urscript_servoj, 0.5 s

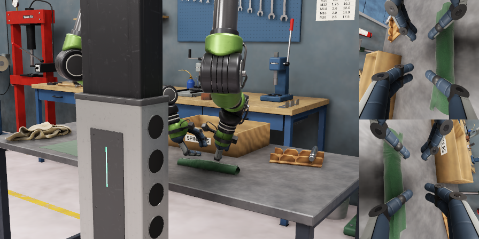R joints -24 -26 103 18 -69 -1, 342 -47 67, 61 45 -65, 72 3 70, 24, tips 0 -22 145, 12 20 147, -12 19 147. L joints -27 -27 103 17 -66 7, 338 45 66, 65 -40 -65, -72 -3 -69, 24, tips 0 21 145, 12 -19 147, -12 -20 146. Torso joints 839. Base. Camera -1011 -862 458, 79 59 -17, 60 -80 0
servoj([-0.4116, -0.4563, 1.7910, 0.3162, -1.2099, -0.0177]) # right
rq_move(206) # right
set_thumb([0.000, -0.022, 0.145]) # right
set_index([0.012, 0.020, 0.147]) # right
set_middle([-0.012, 0.019, 0.147]) # right
servoj([-0.4779, -0.4737, 1.7995, 0.3029, -1.1577, 0.1265]) # left
rq_move(207) # left
set_thumb([0.000, 0.021, 0.145]) # left
set_index([0.012, -0.019, 0.147]) # left
set_middle([-0.012, -0.020, 0.146]) # left
set_torso([0.839])
set_base([0.000, 0.000, 0.0000])

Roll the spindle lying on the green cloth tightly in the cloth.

servoj([-0.4171, -0.4479, 1.7228, 0.3246, -1.1507, -0.0340]) # right
rq_move(208) # right
set_thumb([0.000, -0.021, 0.145]) # right
set_index([0.012, 0.019, 0.147]) # right
servoj([-0.4900, -0.4651, 1.7326, 0.3102, -1.0973, 0.1182]) # left
set_thumb([0.000, 0.022, 0.145]) # left
set_index([0.012, -0.020, 0.147]) # left
set_middle([-0.012, -0.019, 0.147]) # left
